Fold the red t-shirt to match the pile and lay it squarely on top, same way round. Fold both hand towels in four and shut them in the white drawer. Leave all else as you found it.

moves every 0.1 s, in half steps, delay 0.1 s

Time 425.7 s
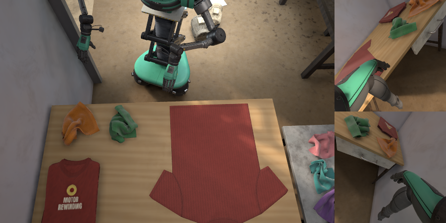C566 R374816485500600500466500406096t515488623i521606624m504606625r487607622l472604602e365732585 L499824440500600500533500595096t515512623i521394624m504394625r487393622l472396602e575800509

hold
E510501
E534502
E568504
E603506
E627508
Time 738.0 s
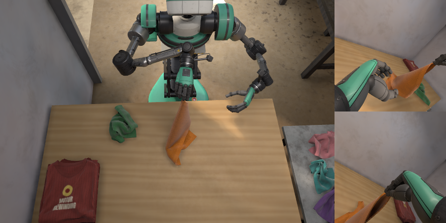C566 R520751375493585448489447416000t514545625i523548625m505551628r487547621l472549609e444750425 L577778385406534499499500600047t515484625i521422626m504422625r487421622l473420610e634801485

R529500477 B487486500
R529498475 B487487499
R529498475 B487487499
R529498479 B488487499
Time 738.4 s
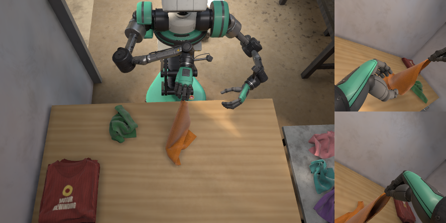C566 R520751375493585448489448416000t514545625i523548625m505551628r487547621l472549609e444749428 L571778390406534499499500600047t515484625i521422626m504422625r487421622l473420610e628801490

R527498477 B488487500
R527498477 B488487500
R527500477 B488487500
R527498479 B488488500
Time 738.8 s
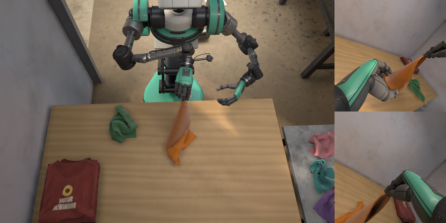C566 R520751375493585448489447416000t514545625i523548625m505551628r487547621l472549609e445749432 L566778395406534499499500600047t515484625i521422626m504422625r487421622l473420610e623801495

R524498481 B488488500
R522498481 B489489499
R522500483 B490489499
R520498480 B491490499
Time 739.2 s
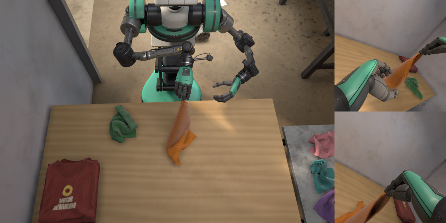C566 R519751375493585448489447416000t514545625i523548625m505551628r487547621l472549609e445748436 L561778399406534499499500600047t515484625i521422626m504422625r487421622l473420610e618801499

R520500480500498500500e520492498 B491490500
R518498484e514488500 B491491500
R516500486e514494500 B492492500
R516496488 B493493500
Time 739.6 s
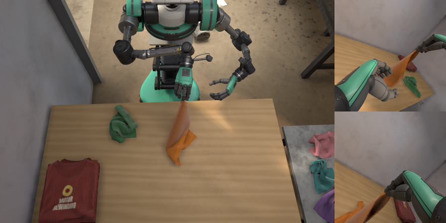C566 R519751375494585448490447416000t514545625i523548625m505551628r487547621l472549609e445747439 L557778402406535499499500600047t515484625i521422626m504422625r487421622l473420610e614800502

R514500488 B494493500
R512500488 B494494500
R508498490 B495495500
R508498494 B496496500
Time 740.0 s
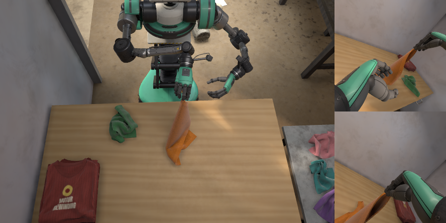C566 R519751375494585448490448415000t514545625i523548625m505551628r487547621l472549609e445747441 L555778405406535499499500600047t515484625i521422626m504422625r487421622l473420610e612800505

R508498496
R506500496 B498498500
hold
hold
